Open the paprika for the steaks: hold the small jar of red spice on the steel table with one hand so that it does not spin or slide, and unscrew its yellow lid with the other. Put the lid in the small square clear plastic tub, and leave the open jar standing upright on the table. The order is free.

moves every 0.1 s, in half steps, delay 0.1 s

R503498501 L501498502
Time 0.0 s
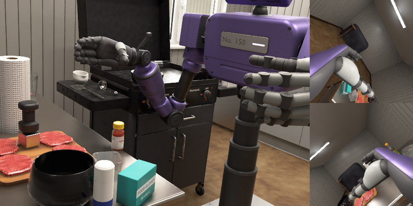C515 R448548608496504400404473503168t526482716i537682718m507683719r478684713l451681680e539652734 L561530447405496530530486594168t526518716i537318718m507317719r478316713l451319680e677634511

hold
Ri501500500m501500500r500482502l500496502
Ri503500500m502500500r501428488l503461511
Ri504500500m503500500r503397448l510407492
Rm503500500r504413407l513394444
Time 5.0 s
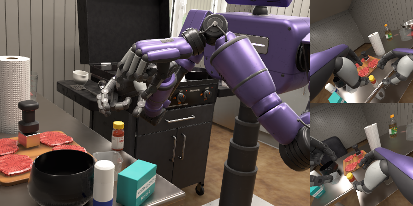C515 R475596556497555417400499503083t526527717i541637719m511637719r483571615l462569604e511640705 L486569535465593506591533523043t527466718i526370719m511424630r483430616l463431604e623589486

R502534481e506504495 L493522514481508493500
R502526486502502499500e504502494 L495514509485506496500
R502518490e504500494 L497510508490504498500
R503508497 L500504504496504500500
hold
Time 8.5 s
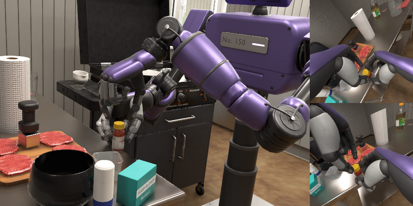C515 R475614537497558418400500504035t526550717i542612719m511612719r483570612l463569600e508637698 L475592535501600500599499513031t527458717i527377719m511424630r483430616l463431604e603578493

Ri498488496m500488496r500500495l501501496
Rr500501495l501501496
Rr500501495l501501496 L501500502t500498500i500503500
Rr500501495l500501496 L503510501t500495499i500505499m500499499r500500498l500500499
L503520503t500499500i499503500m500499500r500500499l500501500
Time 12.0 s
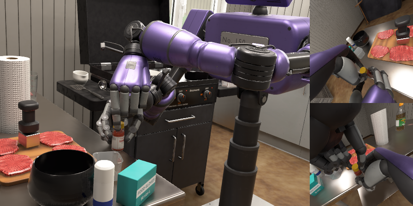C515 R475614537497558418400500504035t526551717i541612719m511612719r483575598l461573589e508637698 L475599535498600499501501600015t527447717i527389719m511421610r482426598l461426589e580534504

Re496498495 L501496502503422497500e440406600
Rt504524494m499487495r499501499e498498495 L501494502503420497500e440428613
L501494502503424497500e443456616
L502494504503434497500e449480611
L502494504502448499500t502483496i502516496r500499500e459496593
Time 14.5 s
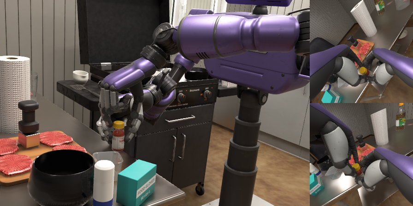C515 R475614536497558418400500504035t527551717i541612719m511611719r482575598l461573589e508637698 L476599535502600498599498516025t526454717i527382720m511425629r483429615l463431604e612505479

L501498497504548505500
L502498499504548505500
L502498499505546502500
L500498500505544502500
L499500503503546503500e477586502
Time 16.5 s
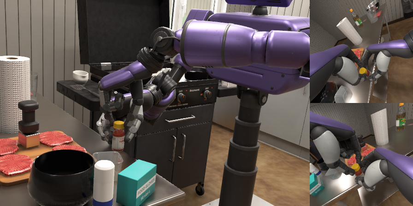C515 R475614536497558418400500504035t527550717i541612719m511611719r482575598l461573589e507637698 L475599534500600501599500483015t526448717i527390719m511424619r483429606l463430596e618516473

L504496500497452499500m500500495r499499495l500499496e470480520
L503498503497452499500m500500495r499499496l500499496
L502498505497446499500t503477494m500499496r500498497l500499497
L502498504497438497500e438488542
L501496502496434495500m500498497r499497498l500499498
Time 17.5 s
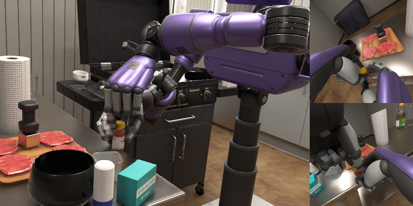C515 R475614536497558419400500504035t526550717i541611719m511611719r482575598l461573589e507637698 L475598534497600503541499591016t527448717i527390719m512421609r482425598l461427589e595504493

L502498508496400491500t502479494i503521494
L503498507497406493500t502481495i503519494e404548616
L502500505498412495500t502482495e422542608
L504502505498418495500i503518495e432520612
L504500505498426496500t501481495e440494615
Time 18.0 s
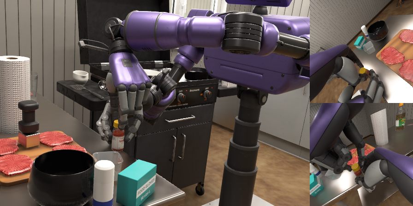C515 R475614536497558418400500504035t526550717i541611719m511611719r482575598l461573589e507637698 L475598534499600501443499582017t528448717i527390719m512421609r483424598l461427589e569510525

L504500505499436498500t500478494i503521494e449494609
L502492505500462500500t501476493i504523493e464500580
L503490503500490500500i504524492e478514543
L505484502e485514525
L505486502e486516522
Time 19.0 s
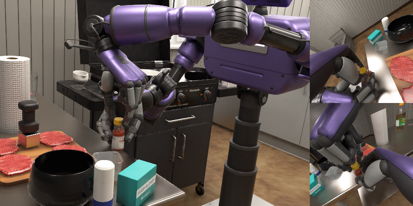C515 R475614537497558418400500504034t526551717i541611719m511611719r482575598l461573589e507637698 L475596535500600500421500561016t528448717i527390719m512421609r483424598l461427589e564504538

Rt500508498i500497499m500496498 L505452496498500501500e493492527
Rt500499500i500501500m500501500l500500501 L504436474496504506500e506494493
Rt500498500i500502500m500502500l500500501 L505444447493510514500e520508447
Rt500497500i500503500m500503500l501500500 L504466417491512519500e532522417
Rt500497500i500504500m500504500l501500500 L504490402491514519500e538526415
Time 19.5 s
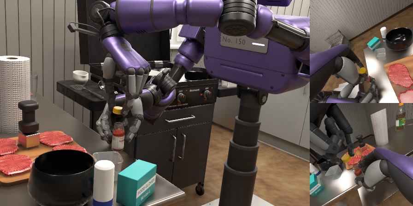C515 R475614537497558418400500504039t526548718i542614719m511613719r482575598l461573590e508637699 L475583526492600495424497565016t527448717i527390719m512421609r483424598l461427589e569496532

Rt500491500i500510500m500511500r500499503l501499503 L504504397489512520500e538498434
Rt500493500i500508500r500496511l502495506 L503516400489512518500e538492448
Ri500506500r500497508l502496511 L502524403489512518500e535508447
R502498504t500498500i500503500r501495508l501499506 L502532407488510517500
R502496510t500496500i500505500m500504500r501497506l500500505 L504538421487510515500
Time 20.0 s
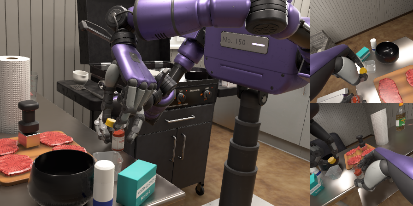C515 R475614537497558418400500504058t526540718i542623719m511624719r482572607l462569598e507637698 L473587498473596488435491575016t527448717i527390719m512421609r483424598l461427589e584493509

R503490521r500498505l501500503 L505538443489508514500
R503478531r500500503l501500503 L504532461492504510500
R503468540r500501503l501500503 L503526472494502505500
R503458545e478490514 L501516488
R503450545r499501502l500499502e474486510 L504504498498498501500
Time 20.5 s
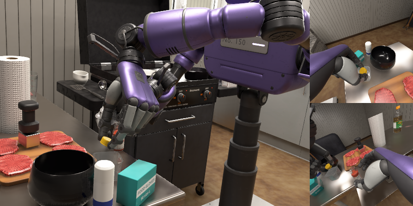C515 R476607546497557418400500504066t526536718i542628719m511628719r483569614l463569603e506637703 L472596484464592483441491580016t527448717i527390719m512421609r483424598l461427589e592497498

R504446542e476486505
R504448538e478486499
R502456532r500501501l501500500e479488498
R502466528e482490499
R501474522e485492500
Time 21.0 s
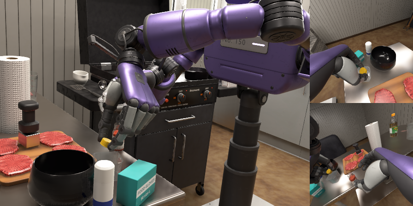C515 R476596555497557418400500504066t526536718i542628719m511628719r482570615l463569604e502635704 L472596484464591482440492580016t527448717i527390719m512421609r483424598l461427589e592496498

R501480517e489494501
Re493496499
hold
hold
hold
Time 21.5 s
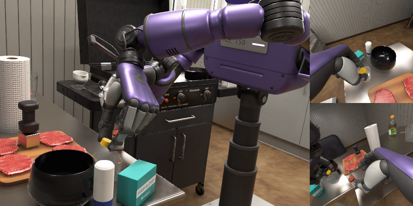C515 R476593558497558418400500504066t526536718i542628719m511628719r483570616l463569604e500634704 L472596484464591482440492580016t527448717i527390719m512421609r483424598l461427589e592497498

L501506502
L501516502e481526511
R503498501 L499524503e479530512
L499526503e480534509
L501524502e480534509
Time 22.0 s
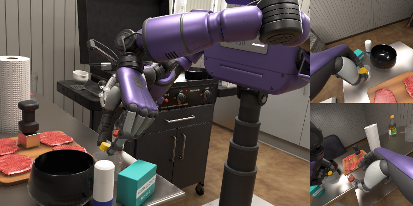C515 R476593558497558418400500504066t526536718i542628719m511628719r483570616l463569604e500634704 L472600484464591482440492580016t527448717i527390719m512421609r483424598l461427589e591498499

L501518502
L501514502
L501508502
L503506503
hold
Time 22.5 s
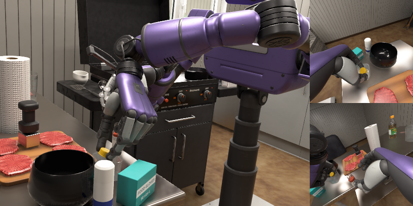C515 R476593558497558418400500504066t526536718i542628719m511628719r483570616l463569604e500634704 L471604484463591482440491580016t528448717i527390719m512421609r483424598l461427589e590501499

hold
hold
L503498501500500500500
hold
hold
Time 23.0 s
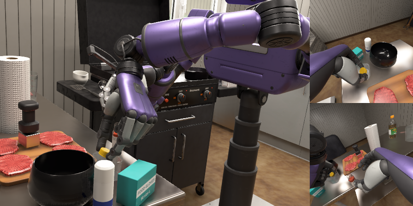C515 R476593558497558418400500504066t526536718i542628719m511628719r483570616l463569604e500634704 L471604484463591483440491580016t527448717i527390719m512421609r483424598l461427589e590501498

hold
hold
hold
hold
Lt501486497i502513497
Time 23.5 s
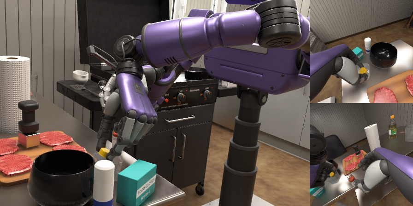C515 R476593558497558418400500504066t526536718i542628719m511628719r483570616l463569604e500634704 L471604484463591483440491580016t527448717i527390719m512421609r483424598l461427589e590501498

Lt500499500i500501500l500500501
Lt500501500i500499500r501500500l499500500
Lt500502500i500498500
Lt500503500i500497500
Lt500505500i500495500m500501503r500501503l501500502
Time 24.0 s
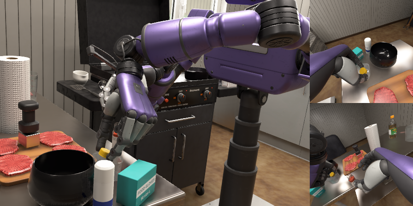C515 R476593558497558418400500504066t526536718i542628719m511628719r483570616l463569604e500634704 L471604484463591483440491580020t527451717i527387720m512421609r484424598l460427589e590501498

Li499495500m500502508r500505506l502505505
Lt499502500m500501510r499504511l502502507
Lm499501509r499502507l502503510
Lr499501504
L503492501m500500504r500500504l501501507
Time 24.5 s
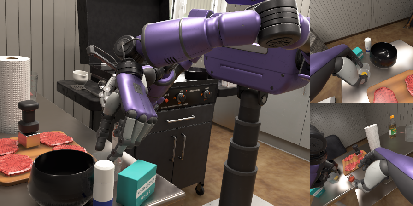C515 R476593558497558418400500504066t526536718i542628719m511628719r483570616l463569604e500634704 L471604484463591483440491580026t526455718i527381720m511424620r483429608l462431598e590501498

L505482502m500500504l501500503
L508464503m500500504r500500504l501500503
L514446507m500500504r500500504
L523434512m500500504e502478505
L532430516m500500504r500501503
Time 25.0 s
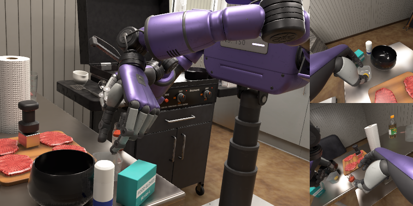C515 R476593558497558418400500504066t526536718i542628719m511628719r483570616l463569604e500634704 L474595485463591482440491580026t526455718i527381720m511424625r483429614l463431604e592497498

L534434517m499499504
L529446515501500497500
L523460512
L516470510m500500501
L511478506e487502510
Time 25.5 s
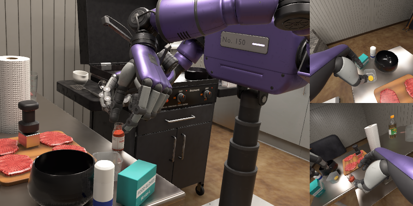C515 R476593558497558418400500504066t526536718i542628719m511628719r483570616l463569604e500634704 L481581489462591482441491580026t526455718i527381720m511424630r483430616l463431604e599487495

hold
Lm499500500
L501500502
hold
Li501500499
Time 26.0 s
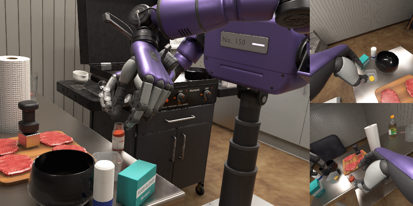C515 R476593558497558418400500504066t526536718i542628719m511628719r483570616l463569604e500634704 L482579489463591483440491580026t526455718i527381720m510424630r483430616l463431604e600485496

hold
Lm499500500
hold
hold
Lm499500500
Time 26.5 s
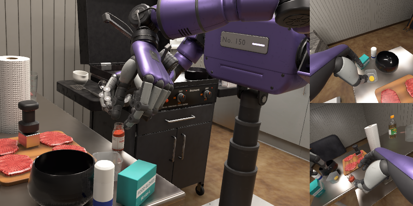C515 R476593558497558418400500504066t526536718i542628719m511628719r483570616l463569604e500634704 L482579489463591483440491580026t526455718i528382719m510424630r483430616l463431604e600485496

hold
Li500500501m499500500
Lm498500500
Li501500500
hold
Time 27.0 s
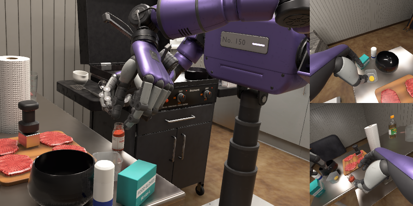C515 R476593558497558418400500504066t526536718i542628719m511628719r483570616l463569604e500634704 L482579489463591483440491580026t526455718i529381720m508424630r483430616l463431604e600485496

Li501500500
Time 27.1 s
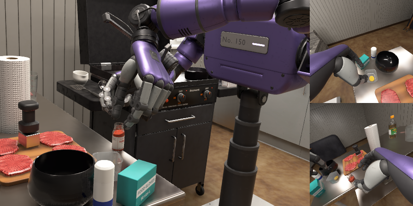C515 R476593558497558418400500504066t526536718i542628719m511628719r483570616l463569604e500634704 L482579489463591483440491580026t526455718i530382720m508424630r483430616l463431604e600485496

hold
Lm499500500
hold
Lm499500500
Li500500499m499500500
Lm498500500
Li501500500
hold
Lm498500500
hold
Li500500499
Li500500499m498500500
Li501500500
done
